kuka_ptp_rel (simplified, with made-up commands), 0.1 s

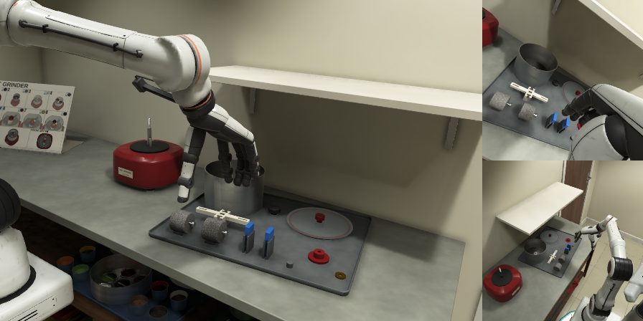R joints 66 -5 105 11 79 -94, 355 -363 1031, -4 4 -100, 100 -7 -4, 136, tips 21 -12 176, 30 144 178, 6 146 178, -18 146 173, -40 144 147. Torso joints 384. Base. Camera -279 -826 1355, 81 49 -32, 54 -84 5

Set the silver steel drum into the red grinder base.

PTP_REL {A1 -2.56, A2 0.74, A3 -0.29, A4 -2.54, A5 -1.89, A6 8.89}
GRIP(115.3)
SET_thumb({thumb_x 0.2, thumb_y 4.8, thumb_z 0.7})
SET_index({index_x -0.2, index_y -1.3, index_z 0.3})
SET_middle({middle_x 0.0, middle_y -2.8, middle_z 0.0})
SET_ring({ring_x 0.1, ring_y -3.0, ring_z 0.0})
